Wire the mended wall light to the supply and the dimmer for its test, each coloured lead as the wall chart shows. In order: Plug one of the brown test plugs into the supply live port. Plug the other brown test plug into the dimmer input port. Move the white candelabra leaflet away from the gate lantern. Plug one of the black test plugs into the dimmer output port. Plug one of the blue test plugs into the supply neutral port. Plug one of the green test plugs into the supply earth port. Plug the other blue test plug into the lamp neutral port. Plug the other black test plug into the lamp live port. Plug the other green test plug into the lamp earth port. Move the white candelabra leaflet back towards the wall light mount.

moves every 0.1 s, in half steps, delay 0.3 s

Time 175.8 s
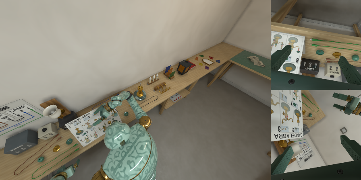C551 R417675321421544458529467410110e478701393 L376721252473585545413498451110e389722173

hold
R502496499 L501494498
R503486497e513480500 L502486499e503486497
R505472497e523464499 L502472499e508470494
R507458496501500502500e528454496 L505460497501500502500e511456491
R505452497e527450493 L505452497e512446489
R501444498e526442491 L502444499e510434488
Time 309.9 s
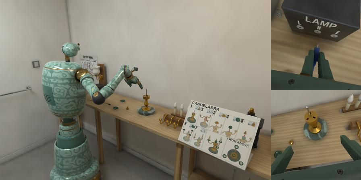C518 R504606603540578548577500436110e437603536 L368670775537582543576500435012e277611742

L504498508501500498500
L508498517504500498500
L510496521504500498500
L510496518504500498500e508496506
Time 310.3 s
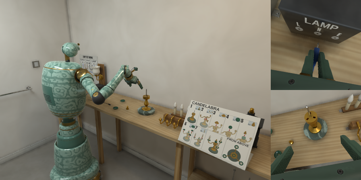C518 R504606603540578549577500436110e437603535 L369671776537582544576500435012e278611742

L508498513
L506498509501500498500
L506500506
L507498507
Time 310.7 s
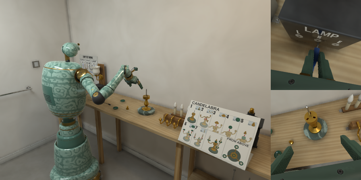C518 R504606603540578549577500436110e437603535 L371670780538580546576500435012e279612743

L509498508
L511498509501502498500
L512498510
L514498512
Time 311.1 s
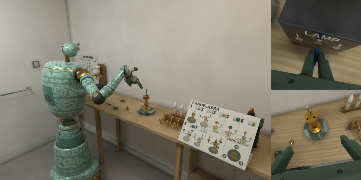C518 R504605603540578549577500436110e437603536 L372671781538580546576500436012e281612743

L514496512500500500500
L514496512500500500500
L514496512
hold
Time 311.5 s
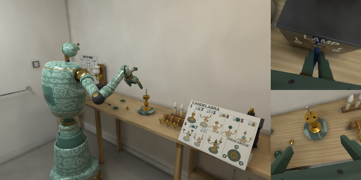C518 R503605603540578549577500437110e437603536 L373671783538581545576500435012e282612744

hold
L503498502
L498498499
L498498496
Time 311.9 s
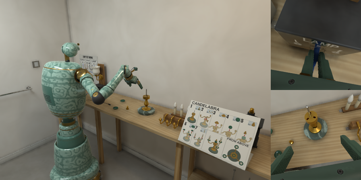C518 R504605603540578549577500436110e437603536 L373671783537581545576501435012e284612744

L496498495
hold
hold
L499498494499500502515
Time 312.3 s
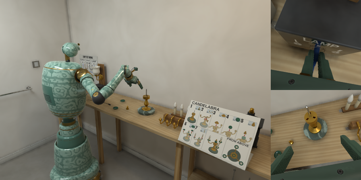C518 R504606603540578548577500436110e437603535 L373671783538581545576500435012e283612744

hold
hold
hold
L495496497
